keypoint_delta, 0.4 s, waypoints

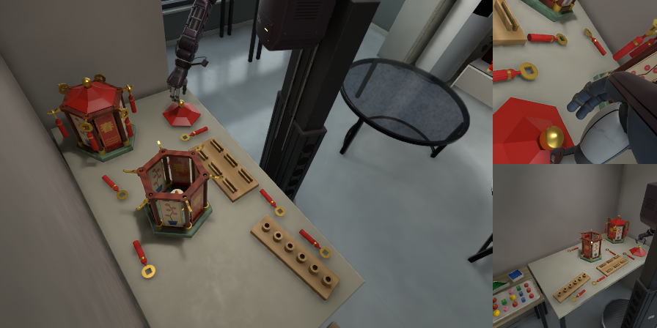R -176 799 951, 0 100 0, -40 0 -91, 42, tips 12 12 105, 20 67 105, 5 67 105, -8 34 55, -18 33 50. Base. Camera 910, 10 78 61, 99 -12 0

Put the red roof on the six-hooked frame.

R499530500498500496502500504t500500500i500500500m500499500r500500500l500500500 B500500500
